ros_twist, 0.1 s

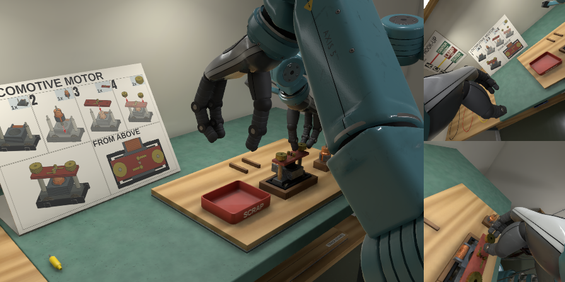R 506 -29 117, 0 0 -100, -22 -98 0, 24, tips 16 27 124, 24 66 126, 6 65 126. L 406 396 282, 0 0 -100, -100 0 0, 42, tips 15 -19 125, 23 -75 126, 6 -76 126. Base. Camera 114 822 472, 57 -74 -36, -79 -61 1

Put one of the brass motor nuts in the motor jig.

right_twist: {linear: {x: -0.003, y: 0.002, z: 0.004}, angular: {x: 0.00, y: 0.00, z: -0.04}}
right_gripper: {position: 0.017}
right_thumb: {thumb_x: 0.000, thumb_y: 0.011, thumb_z: 0.000}
right_index: {index_x: 0.000, index_y: 0.000, index_z: 0.000}
right_middle: {middle_x: 0.000, middle_y: 0.000, middle_z: 0.000}
left_twist: {linear: {x: 0.000, y: 0.000, z: 0.000}, angular: {x: 0.00, y: 0.00, z: 0.00}}
left_gripper: {position: 0.042}
left_thumb: {thumb_x: 0.000, thumb_y: 0.000, thumb_z: 0.000}
left_index: {index_x: 0.000, index_y: 0.000, index_z: 0.000}
left_middle: {middle_x: 0.000, middle_y: 0.000, middle_z: 0.000}
cmd_vel: {linear: {x: 0.000, y: 0.000}, angular: {z: 0.00}}
